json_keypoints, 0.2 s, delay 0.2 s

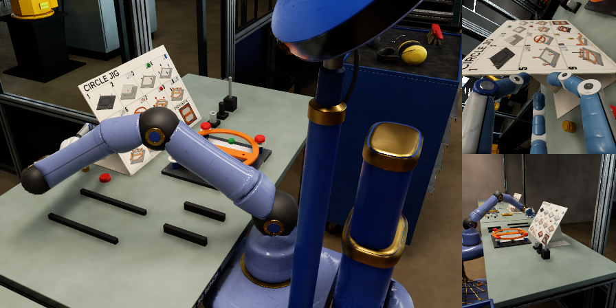R 614 -34 134, 14 -98 -11, 0 11 -99, 28, tips 0 -22 147, 19 11 146, -19 11 147. Base. Camera -188 760 747, 37 -76 -53, -90 -44 0
{"arm": {"points": [596.8, 84.2, 146.5, 613.7, -36.5, 157.2, 613.8, -31.3, 109.9], "thumb": [0.0, -22.2, 146.7], "index": [18.9, 10.8, 146.4], "middle": [-18.6, 10.6, 146.6]}, "base": [0.0, 0.0, 0.000]}

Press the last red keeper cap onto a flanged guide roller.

{"arm": {"points": [607.6, 71.1, 144.9, 613.9, -50.6, 155.8, 614.4, -45.4, 108.2], "index": [19.2, 10.9, 146.5], "middle": [-18.9, 10.7, 146.7]}, "base": [0.0, 0.2, 0.000]}
